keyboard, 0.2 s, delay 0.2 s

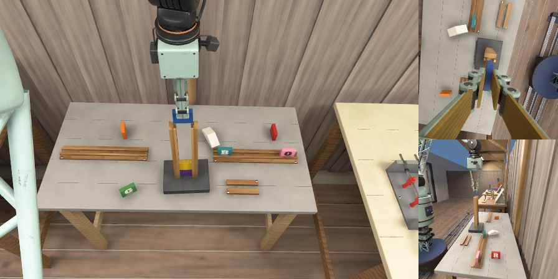R -50 612 523, 0 100 0, 6 0 -100, 13. Base. Camera 1017, 3 82 57, 100 -4 0

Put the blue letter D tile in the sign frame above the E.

> f13 x13
